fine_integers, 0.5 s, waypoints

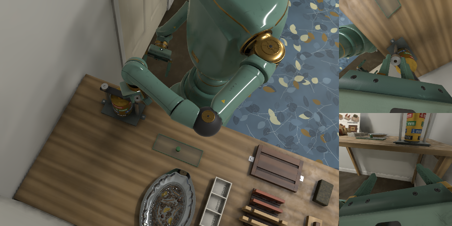R 291 -111 768, 63 76 -13, 76 -59 26, 110. L 473 88 995, 0 0 -100, 99 -17 0, 26. Base. Camera 660 576 2083, -23 -32 -92, -88 47 6
29071,-11059,76794,-17640,-11419,-17632,11000,47298,8841,99464,-24039,-20197,56,2612,0,0,0

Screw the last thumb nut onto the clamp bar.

29058,-11036,76803,-17658,-11410,-17600,11000,47586,7695,97878,-24062,-20231,45,21,2,0,-1
